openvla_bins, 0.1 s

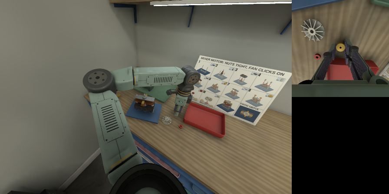R 190 89 590, 0 75 66, 44 -60 67, 22. Base. Head 3 42. Camera 1350, 0 -74 -67

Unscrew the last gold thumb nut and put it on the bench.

128 129 129 128 128 129 28 128 128 128 128 128
